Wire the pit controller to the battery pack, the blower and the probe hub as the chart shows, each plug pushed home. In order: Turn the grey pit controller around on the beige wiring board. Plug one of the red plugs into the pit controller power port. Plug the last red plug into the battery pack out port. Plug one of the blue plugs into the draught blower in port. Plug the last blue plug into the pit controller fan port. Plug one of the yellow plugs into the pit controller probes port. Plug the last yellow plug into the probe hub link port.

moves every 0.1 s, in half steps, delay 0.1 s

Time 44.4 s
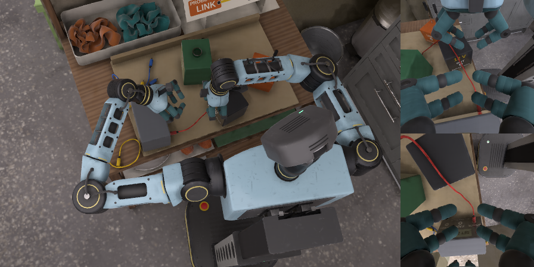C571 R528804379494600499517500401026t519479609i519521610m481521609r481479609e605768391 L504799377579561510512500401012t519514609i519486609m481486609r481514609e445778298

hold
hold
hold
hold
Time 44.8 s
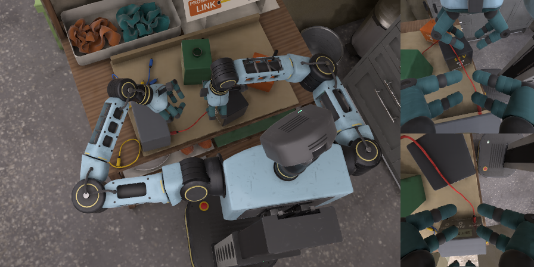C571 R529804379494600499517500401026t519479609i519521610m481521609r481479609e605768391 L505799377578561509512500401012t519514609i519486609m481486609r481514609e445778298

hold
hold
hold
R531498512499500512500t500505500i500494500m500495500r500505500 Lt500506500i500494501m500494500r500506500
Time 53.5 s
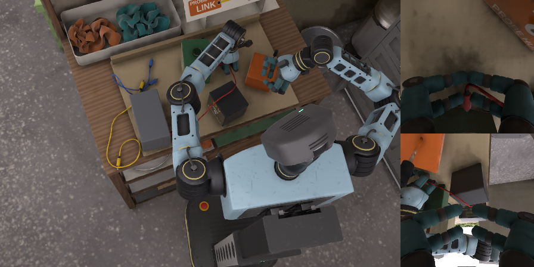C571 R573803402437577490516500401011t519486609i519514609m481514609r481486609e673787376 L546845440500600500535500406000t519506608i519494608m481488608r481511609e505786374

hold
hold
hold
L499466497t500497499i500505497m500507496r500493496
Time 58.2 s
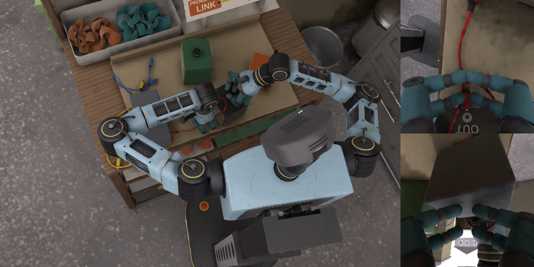C571 R545821397437577490516501401011t519486609i519514609m481514609r481486609e652797384 L522843379497600498448500585000t519506609i519494608m481489609r481511609e456786344

Ri500500502
hold
Ri500501502
hold
R501506498 L504500501501498498500
R501510498 L509498504
R501514498 L514496507501498498500
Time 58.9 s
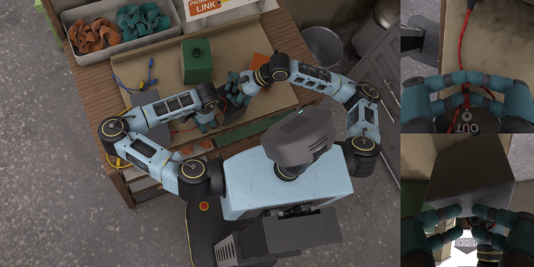C571 R545821397437577490516501401011t519486609i519513609m481514609r481486609e652797384 L522843380497600498447500585000t519506609i519494608m481489609r481511609e457786344

R501518498 L514496507501498498500
R501520498 L514498507
R503524499t500500502i500502503 L513498506
R503526499 L513500509
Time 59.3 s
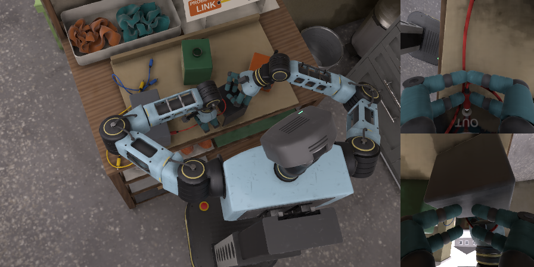C571 R545822397437577491516501401011t519486608i519513608m481514609r481486609e652797384 L524843381498600499446500584000t519506609i519494608m481489609r481511609e458786346

L515498510
Ri500502504 L515500510e510498514
Rt500500503 Le507494512
hold
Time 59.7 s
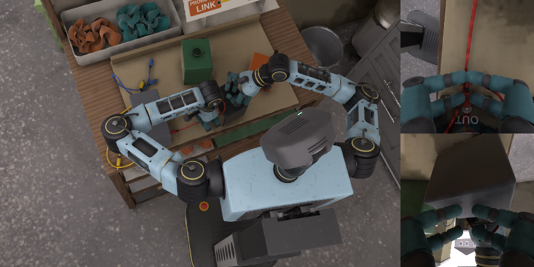C571 R545822397437578491516502401011t519486608i519514607m481514609r481486609e652797384 L525843381498600499446500584000t519506609i519494608m481489609r481510609e459786347

Rt500499504i500502505
hold
hold
Ri500503506 L503498502501502498500t500499499i500502499m500503498r500497498
Rt500499504 L498500499502504497500t500505500i500497500m500499499r500502499
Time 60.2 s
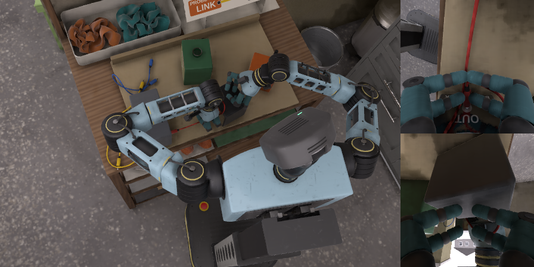C571 R545822397438578491516502401011t518486608i519514608m481514609r481486609e652797384 L526843382498600499446500584000t519506609i519494608m481489609r481510609e459786348

L499500497502504497500t500510500i500491500m500495499r500507500
Ri500503506 L501502498t500511501i500489501m500493500r500508501
L501506503m500493501r500507501
L502512504t500504500m500494500
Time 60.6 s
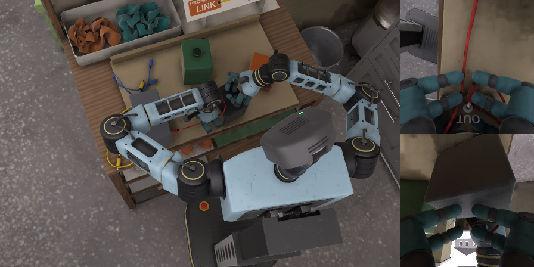C571 R545822397438578491516502401011t518486609i519513608m481514609r481486609e652797384 L526843381500600501448500585013t519515609i519486609m481485609r481516609e458785346

L502512504m500496500
Ri500504506 L502508504m500497500
hold
hold
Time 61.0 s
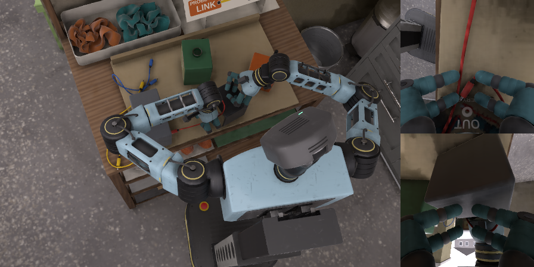C571 R545821397438578491516502401011t518486609i519513609m481514609r481486609e652797384 L525844382500600501448500585019t519518609i519482610m481480609r481518609e458786346

Ri500504506
Lm500500501
Lm500501501
L503500502
Ri500504507
L503502502m500501500
Ri500505507
hold
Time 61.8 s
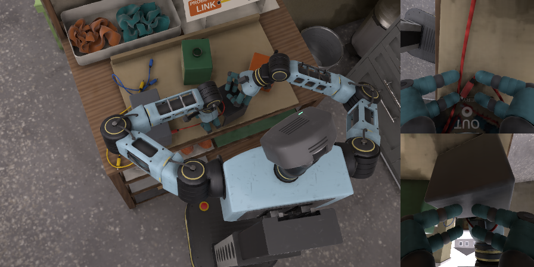C571 R545821397438578491516502401011t519486609i519513609m481514609r481486609e652797384 L526844382500600501448500585019t519518609i519482610m481481609r481519609e458786346

hold
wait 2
L502500504
Ri500506506
hold
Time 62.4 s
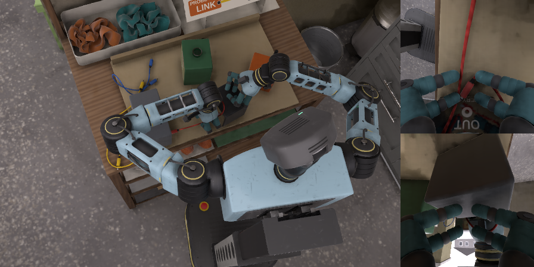C571 R545821397438578491516502401011t519486609i519513609m481514609r481486609e652797384 L526845382500600501448500585019t519518609i519482610m481482609r481519609e458786346

hold
Rt500498503
Ri500506507
hold
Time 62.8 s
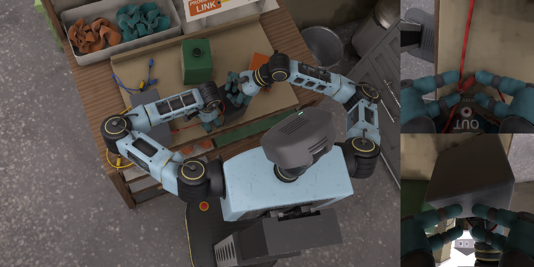C571 R545821397438578491516502401011t518486609i519513609m481514609r481486609e652797384 L526845382500600501448500585019t519518609i519482610m481482609r481519609e458786346

R501526498 L502498501t500502500i500498500m500499500r500501500
R500522500 L495482497m500498500
R500516500i500507506 L488466492
R502510501 L482454490
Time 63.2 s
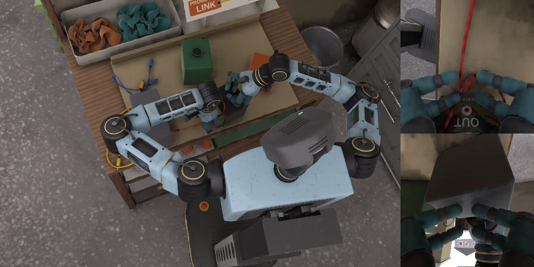C571 R545821397438578491516501401011t518486609i519513609m481514609r481486609e652797385 L525843382500600501448500585022t519519609i519481610m481481609r481519609e458786346

R502506501i500507506 L482454490
R500504500t500497502i500507506 L487468494
hold
Ri500506505 L499496497
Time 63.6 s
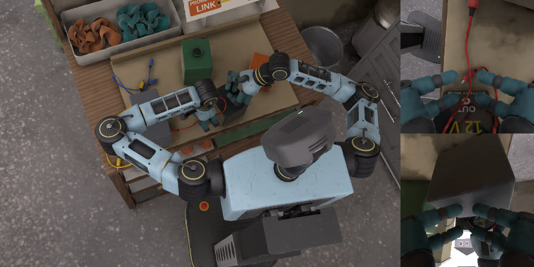C571 R545821397437577490516501401012t519486610i519515610m481514609r481486609e652797385 L522836380500600501448499585023t519520609i519480610m481480609r481519609e455783344

hold
Rt501498500
Ri500505504
Rt501499500
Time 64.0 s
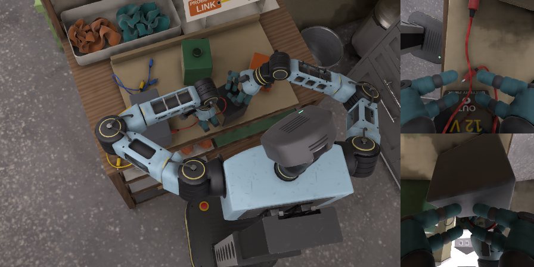C571 R545821397437577490516500401014t519485610i519515611m481514609r481486609e652797384 L522836380500600500448500585023t519520609i519480610m481480609r481519609e455782344

Ri500505503 L499500497
L498500496
Rt500500499i500504503
Rt499501499i500504503
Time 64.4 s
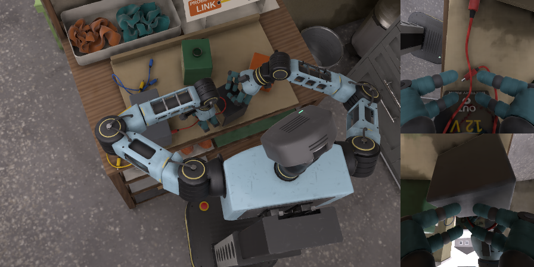C571 R545821397437577490516500401014t520485610i519515610m481514609r481486609e652797384 L522836380500600500448500585023t519520609i519480610m481480609r481519609e455782343

hold
hold
Ri500503503
hold
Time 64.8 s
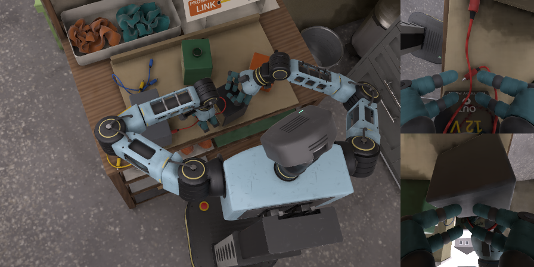C571 R545821397437577490516500401013t519485609i519515610m481514609r481486609e652797384 L522836380500600500448500585023t519520609i519480610m481480609r481519609e455782343

Ri500503502
hold
hold
hold
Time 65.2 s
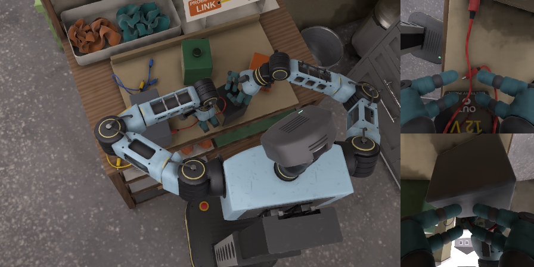C571 R545821397437577490516500401013t519486609i519515609m481514609r481486609e652797384 L522836380500600500448500585023t519520609i519480610m481480609r481519609e455782343

hold
Rt500501500
Ri500502503
hold
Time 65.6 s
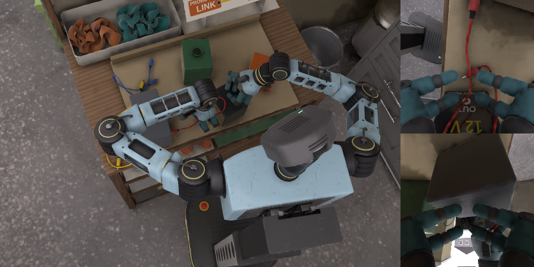C571 R545821397437577490516500401012t519486609i519515609m481514609r481486609e652797384 L522836380500600500448500585023t519520609i519480610m481480609r481519609e455782343

hold
hold
hold
hold
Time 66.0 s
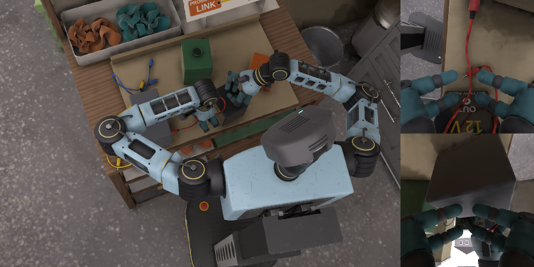C571 R545821397437577490516500401012t519486609i519514609m481514609r481486609e652797384 L522836380500600500448500585023t519520609i519480610m481480609r481519609e455782343

Rt500499500
hold
Ri500502502
hold
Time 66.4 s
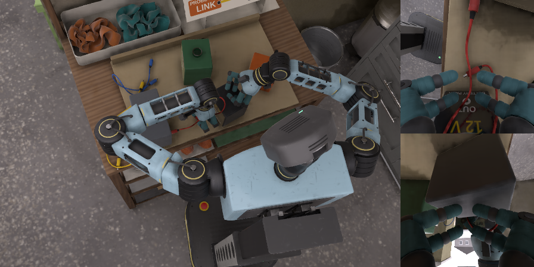C571 R545821397437577490516500401012t519486609i519514609m481514609r481486609e652797384 L522836380500600500448500585023t519520609i519480610m481480609r481519609e455782343

hold
hold
hold
Ri500501502
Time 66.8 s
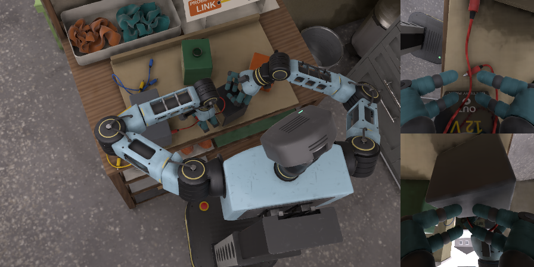C571 R545821397437577490516500401012t519486609i519514609m481514609r481486609e652797384 L522836380500600500448500585023t519520609i519480610m481480609r481519609e455782343

Rt500500501i500501503
hold
hold
hold
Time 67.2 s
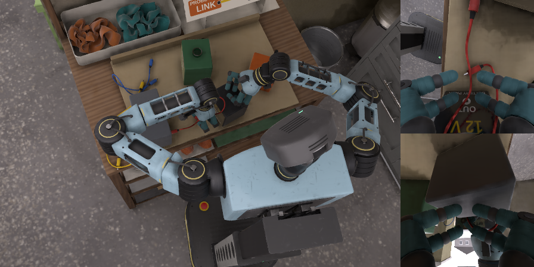C571 R545821397437577490516500401012t519486609i519514609m481514609r481486609e652797384 L522836380500600500448500585023t519520609i519480610m481480609r481519609e455782343

hold
Ri500501502
hold
hold
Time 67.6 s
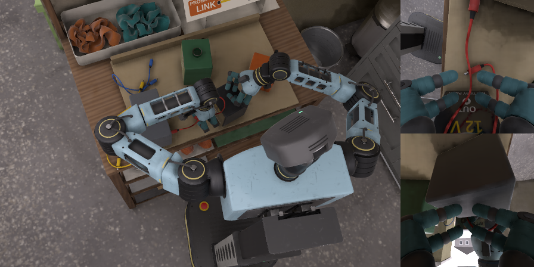C571 R545821397437577490516500401012t519486609i519514610m481514609r481486609e652797384 L522836380500600500448500585023t519520609i519480610m481480609r481519609e455782343

hold
hold
Rt499501500
hold
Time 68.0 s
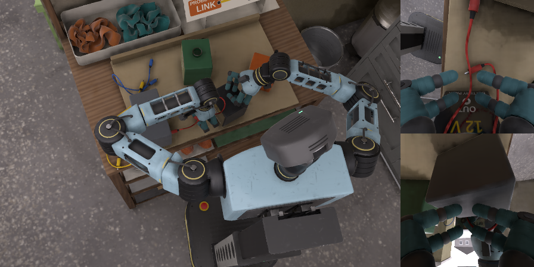C571 R545821397437577490516500401012t519486609i519514610m481514609r481486609e652797384 L522836380500600500448500585023t519520609i519480610m481480609r481519609e455782343

hold
hold
Rt500499499 L494502505500518500500
Rt501499499i500501501 L488502511500538500500
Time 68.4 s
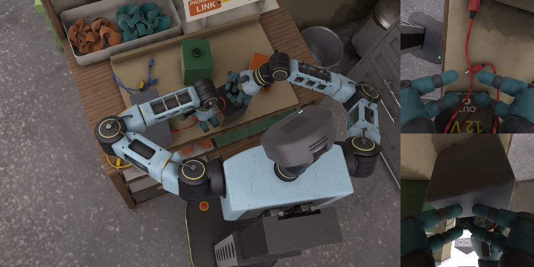C571 R545821397437577490516500401011t518487609i519514609m481514609r481486609e652797384 L522836380500600500448500586023t519520609i519480610m481480609r481519609e455782343

Rt501499500 L480504518500560500500
R500504500 L477504523500574500500
Ri500501502 L473504525500580500500
L473504525502580501500
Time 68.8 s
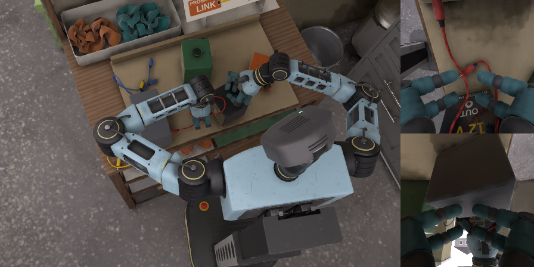C571 R545821397437577490516500401012t519486609i519514609m481514609r481486609e652797384 L519837383500600500481500598023t519520609i519480610m481480609r481519609e454782342

L478504521503568499500
L484504516502552501500
L490502510500530500500
L495500504500514500500
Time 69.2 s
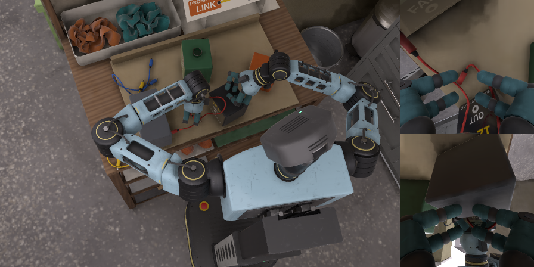C571 R545821397437577490516500401012t519486609i519514609m481514609r481486609e652797384 L515837387500600500521500598023t519520609i519480610m481480609r481519609e454781341

hold
Rt500500501i500500502
hold
hold
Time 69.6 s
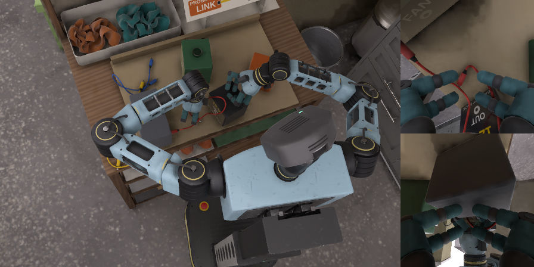C571 R545821397437577490516500401012t519486609i519514609m481514609r481486609e652797384 L515837387501600500523500597023t519520609i519480610m481480609r481519609e453781341

hold
hold
hold
Rt499499501
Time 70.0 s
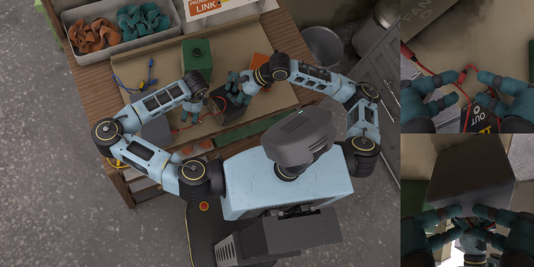C571 R545821397437577490516500401012t519486609i519514609m481514609r481486609e652797384 L515837387501600500523500597023t519520609i519480610m481480609r481519609e453781341

hold
hold
hold
hold
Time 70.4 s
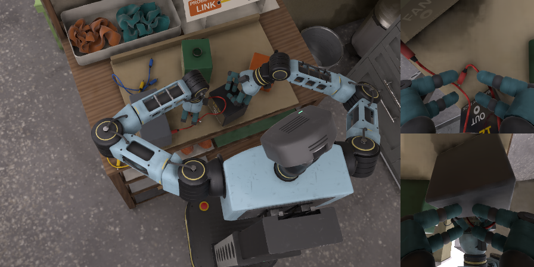C571 R545821397437577490516500401012t518486610i519514609m481514609r481486609e652797384 L515837387501600500523500597023t519520609i519480610m481480609r481519609e453781341

hold
hold
Rt501500499
hold
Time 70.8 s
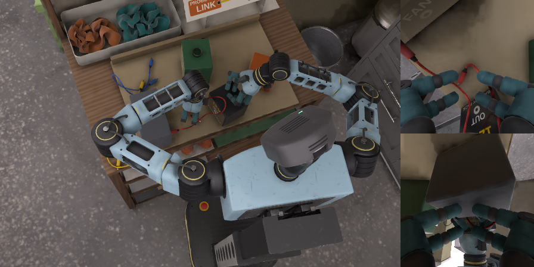C571 R545821397437577490516500401012t518486610i519514609m481514609r481486609e652797384 L515837387501600500523500597023t519520609i519480610m481480609r481519609e453781341

hold
hold
hold
Ri500500501
hold
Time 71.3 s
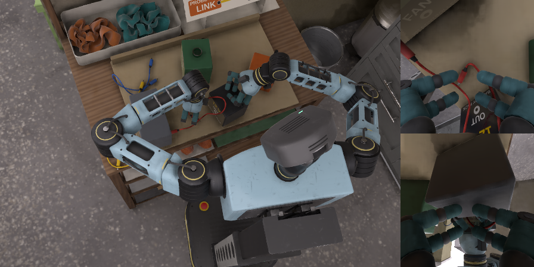C571 R545821397437577490516500401012t519486609i519514609m481514609r481486609e652797384 L515837387501600500523500597023t519520609i519480610m481480609r481519609e453781341

hold
hold
hold
hold
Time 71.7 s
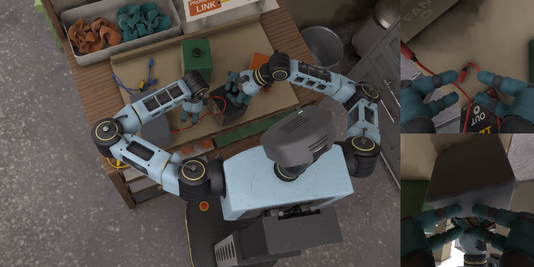C571 R545821397437577490516500401012t519486609i519514609m481514609r481486609e652797384 L515837387501600500523500597023t519520609i519480610m481480609r481519609e453781341

hold
hold
hold
Rt500500501
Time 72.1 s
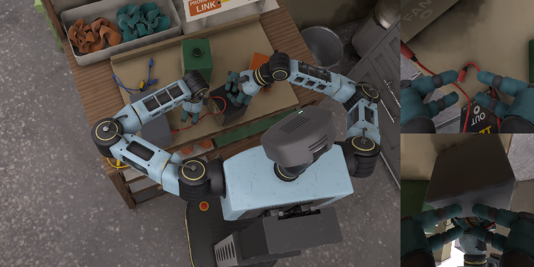C571 R545821397437577490516500401012t519486609i519514609m481514609r481486609e652797384 L515837387501600500523500597023t519520609i519480610m481480609r481519609e453781341

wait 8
Rt499500501
hold
hold
hold
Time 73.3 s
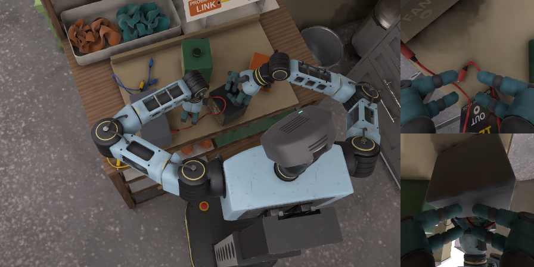C571 R545821397437577490516500401011t519486609i519514609m481514609r481486609e652797384 L515837387501600500523500597023t519520609i519480610m481480609r481519609e453781341

hold
Ri500499501
hold
Rt501500499
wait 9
Rt500500501
hold
hold
Ri500500501
hold
L500488500500504500500
L497466501500510500500
L492456502500526500500
L485468504502546501500
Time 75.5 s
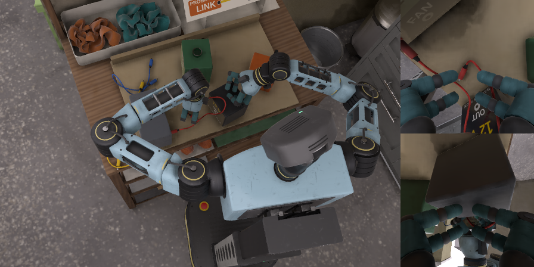C571 R545821397437577490516500401011t519486609i519514609m481514609r481486609e652797384 L514834387501600500527500596023t519520609i519480610m481480609r481519609e453780341

L484496506499558502500
L484522506499558502500
Rt499499501 L488542504499544502500e499504497
L493554500
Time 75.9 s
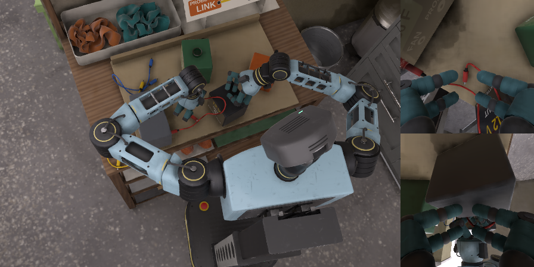C571 R545821397437577490516500401011t519486609i519514609m481514609r481486609e652797384 L512834388500600500555500583023t519520609i519480610m481480609r481519609e453779340

L498550499502510501500
Rt500499500
hold
hold
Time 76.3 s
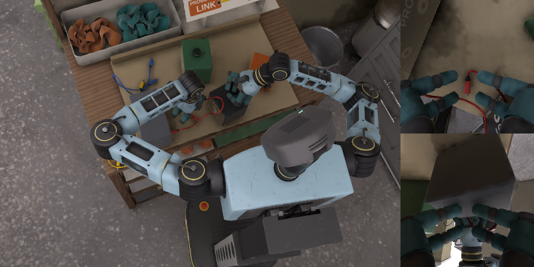C571 R545821397437577490516500401012t518486609i519514609m481514609r481486609e652797384 L511841388500600500561500579023t519520609i519480610m481480609r481519609e453780340

hold
L500500500
Rt501500500 L500502500
L502516501498506499500
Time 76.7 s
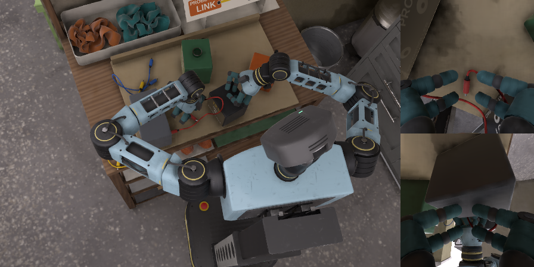C571 R545821397437577490516500401012t518486609i519514609m481514609r481486609e652797384 L511841389500600500561500579023t519520609i519480610m481480609r481519609e453780340

L502534501499514497500
L502544501
L500542500500508500500
L500532500
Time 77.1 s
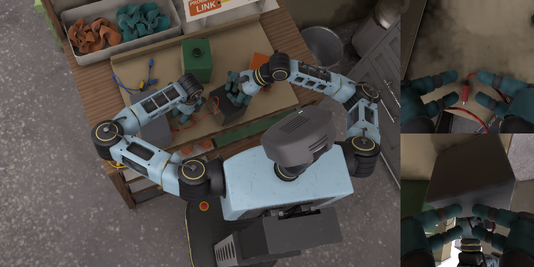C571 R545821397437577490516500401012t519486609i519514609m481514609r481486609e652797384 L511848389501600500566500575023t519520609i519480610m481480609r481519609e453782340

L501524498
L501514498
L501506498
hold
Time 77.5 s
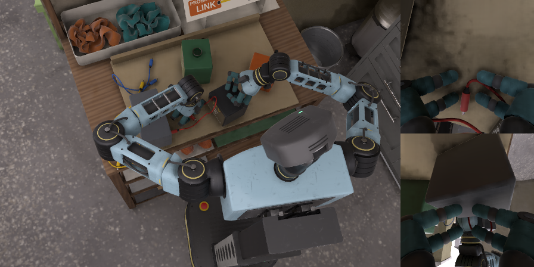C571 R545821397437577490516500401011t519486609i519514609m481514609r481486609e652797384 L511851389500600500566500575023t519520609i519481609m481480609r481519609e454783340

hold
Rt500499501 Lt500495500i500505500m500505500r500495500
hold
hold
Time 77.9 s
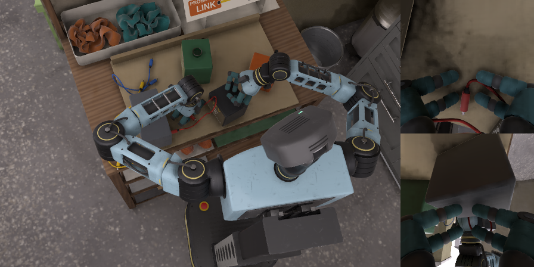C571 R545821397437577490516500401011t519486609i519514609m481514609r481486609e652797384 L511851389500600500566500575019t519518609i519482609m481482609r481518609e454783340

Lt500496500i500504500m500505500r500495500
Lt500496501i500504501m500504501r500496501
Lt500496501i500504501m500504501r500496501
Rt499499502i500500502 Lt500496501i500504501m500499501r500501501
